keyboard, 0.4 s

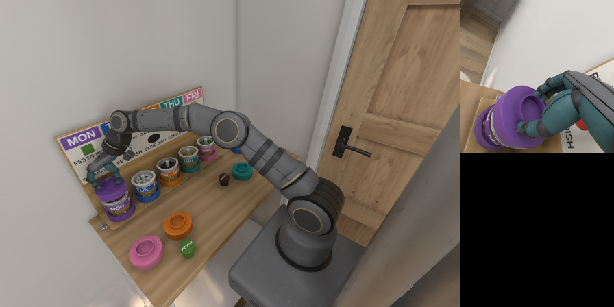R -393 453 484, 1 100 0, -94 0 -35, 42, tips 13 12 104, 17 66 105, 3 67 105. Base. Camera 1486, -1 58 82, 100 2 0

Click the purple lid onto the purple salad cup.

> f3 w1 x14
